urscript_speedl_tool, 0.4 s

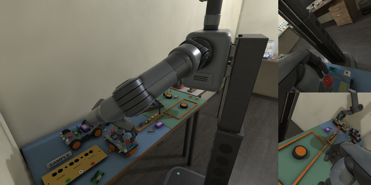R 315 511 1168, 0 100 -1, -59 -1 -80, 31, tips 17 14 109, 27 79 110, 6 44 75, -13 40 67. L -83 556 611, -1 100 1, -100 -1 -8, 30, tips 17 -23 124, 26 -70 125, 6 -70 125, -13 -40 67. Base. Camera 632, -1 42 91, 100 4 0

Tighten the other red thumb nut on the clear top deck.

speedl(in_tool([0.000, 0.000, 0.000, 0.00, 0.00, 0.00]), a=5) # right
rq_move(172) # right
set_thumb([0.000, 0.000, 0.000]) # right
set_index([0.000, 0.000, 0.000]) # right
set_middle([0.000, 0.000, 0.000]) # right
set_ring([0.000, 0.000, 0.000]) # right
speedl(in_tool([0.002, 0.000, -0.009, 0.00, 0.01, 0.00]), a=5) # left
rq_move(179) # left
set_thumb([0.000, 0.000, 0.000]) # left
set_index([0.000, 0.000, 0.000]) # left
set_middle([0.000, 0.000, 0.000]) # left
set_ring([0.000, 0.000, 0.000]) # left
set_base([0.000, 0.000, 0.000])
